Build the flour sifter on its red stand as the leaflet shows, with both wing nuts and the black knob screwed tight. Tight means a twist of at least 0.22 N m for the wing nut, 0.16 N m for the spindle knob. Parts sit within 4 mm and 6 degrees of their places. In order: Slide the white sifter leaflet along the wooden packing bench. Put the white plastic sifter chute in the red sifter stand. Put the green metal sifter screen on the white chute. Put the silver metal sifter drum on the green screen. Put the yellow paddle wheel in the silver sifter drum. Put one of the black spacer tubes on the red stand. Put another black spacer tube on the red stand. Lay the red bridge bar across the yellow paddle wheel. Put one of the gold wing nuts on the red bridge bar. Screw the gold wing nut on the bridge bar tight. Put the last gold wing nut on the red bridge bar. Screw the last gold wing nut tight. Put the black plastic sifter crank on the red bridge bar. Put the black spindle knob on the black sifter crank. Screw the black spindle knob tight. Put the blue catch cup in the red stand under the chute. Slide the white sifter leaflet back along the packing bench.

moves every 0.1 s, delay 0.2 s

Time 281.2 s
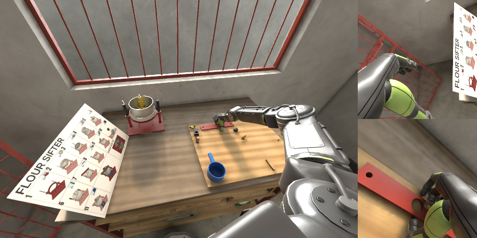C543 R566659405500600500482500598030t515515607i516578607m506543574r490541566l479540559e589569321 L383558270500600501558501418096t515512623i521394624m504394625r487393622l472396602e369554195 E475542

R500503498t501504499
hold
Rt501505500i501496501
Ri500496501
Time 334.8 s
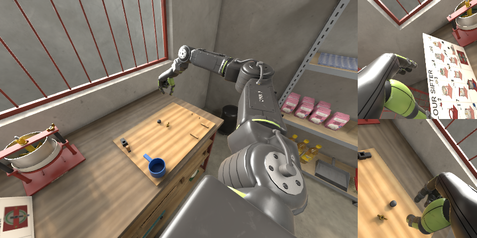C543 R511593406501600500410500544015t515526625i515568625m506544574r491540566l479539559e575547335 L376557239500600500577501436096t515512623i521394624m504394625r487393622l472396602e382554162 E459542

E550500
hold
hold
hold
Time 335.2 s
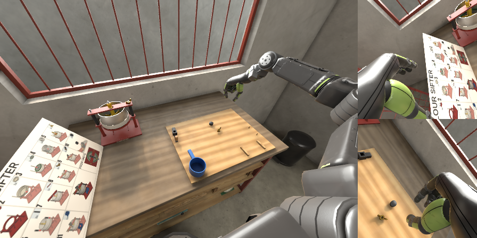C543 R573593390501600500431500573015t515526625i515568625m506544574r491540566l479539559e608547302 L388557281500600500550501413096t515512623i521394624m504394625r487393622l472396602e366554207 E480542

hold
hold
hold
R500507499
R499517498
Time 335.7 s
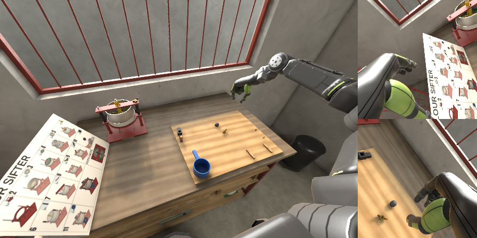C543 R575593389501600500433500574015t515526625i515568625m506544574r491540566l479539559e609547300 L389557283500600500549501413096t515512623i521394624m504394625r487393622l472396602e366554209 E481542

R499529498
R499537498
R499540498
R499540498500500501500
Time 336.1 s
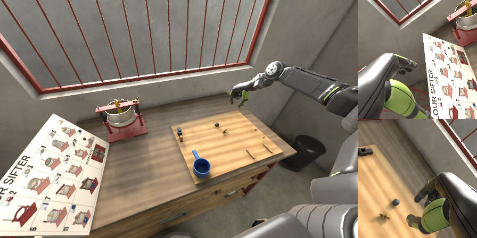C543 R575602389501600500433501574015t515526625i515568625m506544574r491540566l479539559e610549300 L389557283500600500549501413096t515512623i521394624m504394625r487393622l472396602e366554209 E481542

R499540497
R499540497e497510505
R499540498e494509506
R499540498e493511506
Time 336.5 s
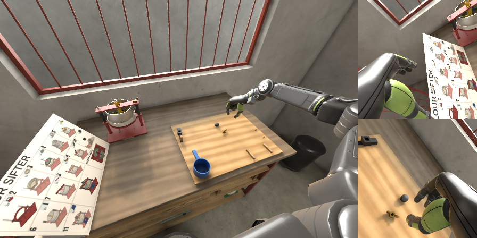C543 R575622388500600500432501574015t515526625i515568625m506544574r491540566l479539559e609555302 L389557283500600500549501413096t515512623i521394624m504394625r487393622l472396602e366554209 E481542

R499540498
R499538498
R499531498
R500522499501500501500
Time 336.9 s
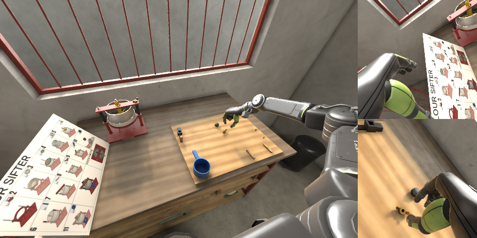C543 R574640388501600499432501574015t515526625i515568625m506544574r491540566l479539559e605561305 L389557283500600500549501413096t515512623i521394624m504394625r487393622l472396602e366554209 E481542

R500511499
hold
hold
R499500502500499500500
